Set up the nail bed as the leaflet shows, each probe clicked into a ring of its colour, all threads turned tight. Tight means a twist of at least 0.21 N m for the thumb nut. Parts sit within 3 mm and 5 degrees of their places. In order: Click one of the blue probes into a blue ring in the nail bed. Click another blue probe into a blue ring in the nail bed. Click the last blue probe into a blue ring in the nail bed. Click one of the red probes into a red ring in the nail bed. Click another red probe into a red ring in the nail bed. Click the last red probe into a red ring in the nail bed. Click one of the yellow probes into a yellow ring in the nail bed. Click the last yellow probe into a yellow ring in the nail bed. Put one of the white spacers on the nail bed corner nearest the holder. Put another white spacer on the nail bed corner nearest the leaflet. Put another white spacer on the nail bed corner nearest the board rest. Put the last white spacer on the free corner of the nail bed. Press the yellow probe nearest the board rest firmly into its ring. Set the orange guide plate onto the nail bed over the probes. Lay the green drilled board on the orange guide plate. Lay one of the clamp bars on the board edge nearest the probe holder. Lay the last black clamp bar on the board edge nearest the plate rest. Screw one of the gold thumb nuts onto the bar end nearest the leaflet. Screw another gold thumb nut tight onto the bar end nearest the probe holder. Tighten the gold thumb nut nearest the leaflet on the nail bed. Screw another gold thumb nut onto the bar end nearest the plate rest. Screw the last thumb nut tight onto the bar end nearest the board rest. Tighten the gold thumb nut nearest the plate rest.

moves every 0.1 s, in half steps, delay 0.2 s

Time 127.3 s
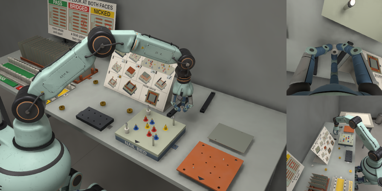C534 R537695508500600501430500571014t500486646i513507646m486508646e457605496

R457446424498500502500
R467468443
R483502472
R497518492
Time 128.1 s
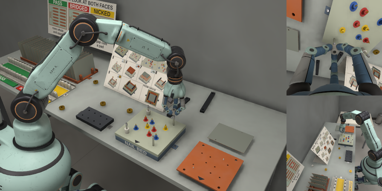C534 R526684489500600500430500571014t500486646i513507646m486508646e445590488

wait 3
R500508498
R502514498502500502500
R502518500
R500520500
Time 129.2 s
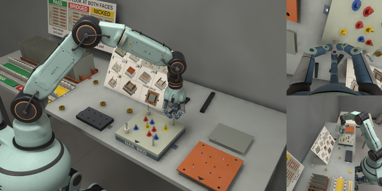C534 R526691489499600501430499571014t500486646i513507646m486508646e447592488

R500538500
R500524500
R500512500t500509496m513494493
hold
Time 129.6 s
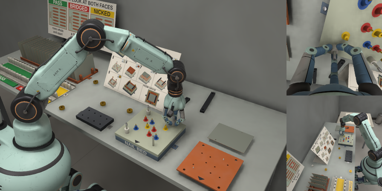C534 R526700489499600501430499572014t500486646i513507646m486508646e450595488

hold
Rt500505498i493496496m507497497
R500500500t500501500i499500500m500500501
Rt500498500i502501500m498501500
Rt500496500i503502500m496502500
Rt500492499i506504499m494503499
Rt500492500i506504500m494504500
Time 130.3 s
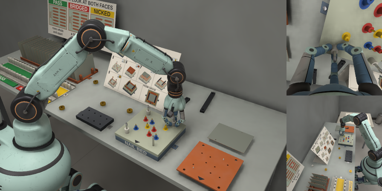C534 R527700489499600501430499572018t500484647i514508647m485509647e451596488

Rt500495500i505503500m497502500
Ri502501501
R500498500
R500494500
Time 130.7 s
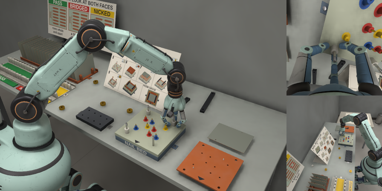C534 R526700489499600501430499572031t500476646i520512646m480512646e451596488

R500478500
R500458500
R495444505500502500500
R486442516
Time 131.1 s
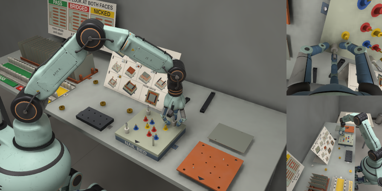C534 R526697489499600501430499572031t500476646i520512647m480512646e450595488

R473446537500504500500
R454460563500506500500
R440472579500506502500
R437478585500506502500
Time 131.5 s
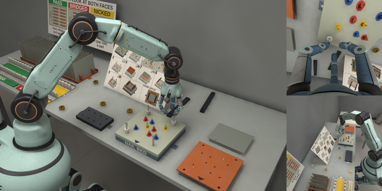C534 R522685495500600501432499573031t500476646i520512647m480512646e444589490

R439480583500506500500
R437478583500506500500
R437478583500506500500
R437478583500506500500
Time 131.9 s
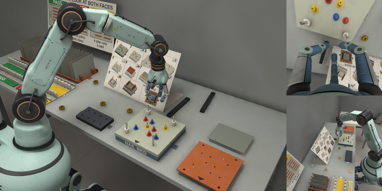C534 R509680513500600500435500576031t500476646i520512647m480512646e433582496

R437480583502506502500
R439480583502506502500
R439480583500506500500
R437478585500506500500
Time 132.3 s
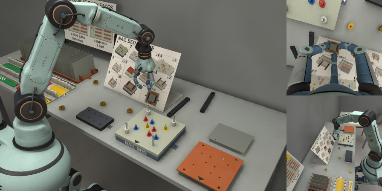C534 R495676532500600500439500579031t500476646i520512647m480512646e423578500

R437478585502506500500
R439478585502506502500
R439478583502506502500
R437480583502506500500
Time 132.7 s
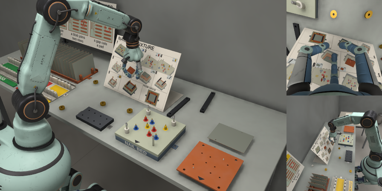C534 R481671550500600500443500582031t500476646i520512647m480512646e416576503

R437478585502506500500
R437480585500506500500
R437480585500506500500
R439480583502506502500
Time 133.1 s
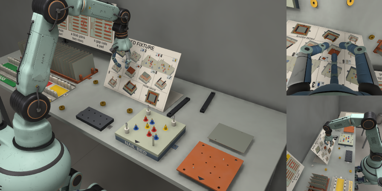C534 R467666569500600500447500585031t500476646i520512647m480512646e412576507

R439478583502506502500
R439480585502506500500
R443480588502504500500
R444480590500504500500
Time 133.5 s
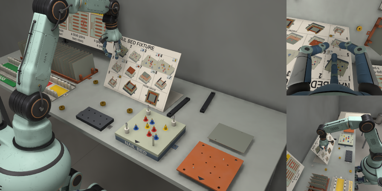C534 R454661587500600500451500587031t500476646i520512647m480512646e410578514

R452480593500506500500
R462482598502506500500
R482486597502504500500
R508490594
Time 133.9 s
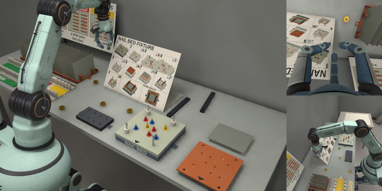C534 R443657607500600499454501589031t500476646i520512647m480512646e409584526

R526496584502502502500
R533500563
R529504540
R518504518e517598544
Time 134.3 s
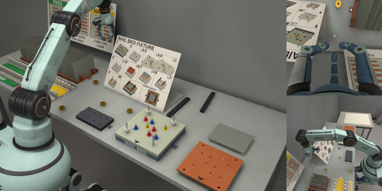C534 R445655626500600500456500590031t500476646i520512647m480512646e412604544

R507502505500500498500e506544519
hold
hold
hold
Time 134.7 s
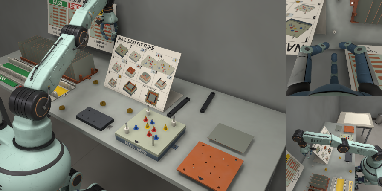C534 R448655630500600500456500590031t500476646i520512647m480512646e416623554

R494514501
R485528504498500498500
R479552507497500496500
R480580516495500493500
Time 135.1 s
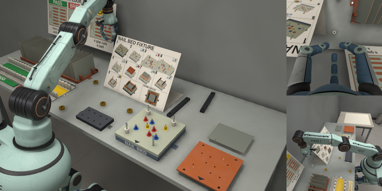C534 R447657630500600500456500590031t500476646i520512647m480512646e415619553

R494594515
R508602513499500496500
R519604510499500496500
R519606510498500498500
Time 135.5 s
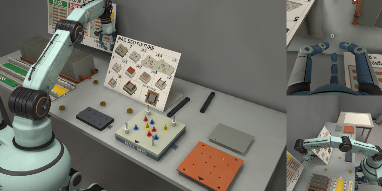C534 R444675632504600497456505590031t500476646i520512647m480512646e412616552

R516592504
R515578496
R511554491
R509538493
